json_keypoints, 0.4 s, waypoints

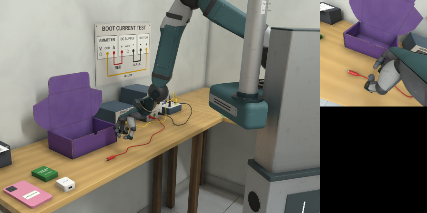R 311 460 66, -25 30 -92, 88 47 -9, 11, tips 17 28 106, 18 65 107, 7 43 74. Base. Camera -821 677 544, 91 -29 -28, -30 -95 3
{"arm": {"points": [341.6, 424.3, 176.3, 297.3, 452.8, 67.3, 324.8, 467.3, 64.4], "thumb": [17.5, 28.0, 106.0], "index": [17.6, 65.4, 107.4], "middle": [6.7, 43.0, 73.9]}, "base": [0.0, 0.0, 0.000]}

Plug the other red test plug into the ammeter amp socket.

{"arm": {"points": [307.8, 462.9, 141.6, 269.6, 485.0, 28.9, 294.3, 504.5, 28.7], "thumb": [16.8, 27.4, 106.6], "index": [17.6, 65.3, 107.3], "middle": [6.6, 43.6, 73.4]}, "base": [0.3, 0.0, 0.000]}
